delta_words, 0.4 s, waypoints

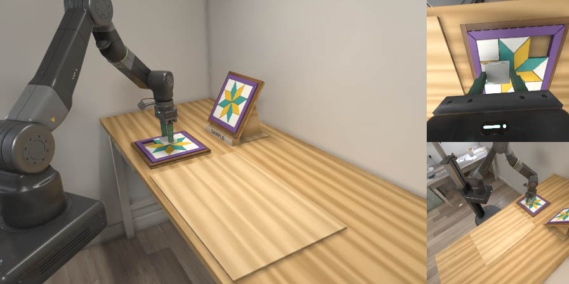R -200 503 1217, 0 100 0, -51 0 86, 53. Base. Camera 584, -1 40 92, 100 4 0

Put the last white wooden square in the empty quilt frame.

R left 76 down 10 away 60 ccw 2 close 10 B500500500
